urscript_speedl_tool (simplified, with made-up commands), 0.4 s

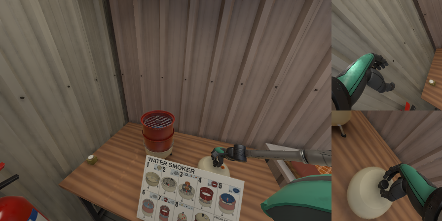R 321 595 459, 0 100 0, -5 0 100, 35, tips 15 22 124, 24 72 125, 6 73 125, -10 40 66, -22 39 59. L -503 79 287, -21 92 31, 49 38 -79, 58, tips 15 -10 124, 21 -83 125, 4 -83 126, -13 -84 122, -27 -86 109. Base. Head -23 26. Camera 692, 1 47 89, 100 -1 0

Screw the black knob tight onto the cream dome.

right: speedl(in_tool([-0.002, -0.001, 0.003, 0.02, 0.00, 0.00]), a=5)
right: rq_move(161)
right: set_thumb([0.000, 0.000, 0.000])
right: set_index([-0.003, -0.001, 0.000])
right: set_middle([0.000, 0.000, 0.000])
right: set_ring([0.000, 0.000, 0.000])
right: set_little([0.000, 0.000, 0.000])
left: speedl(in_tool([0.000, 0.000, 0.000, 0.00, 0.00, 0.00]), a=5)
left: rq_move(101)
left: set_thumb([0.000, 0.000, 0.000])
left: set_index([0.000, 0.000, 0.000])
left: set_middle([0.000, 0.000, 0.000])
left: set_ring([0.000, 0.000, 0.000])
left: set_little([0.000, 0.000, 0.000])
set_base([0.000, 0.000, 0.000])
set_head([0.00, 0.00])
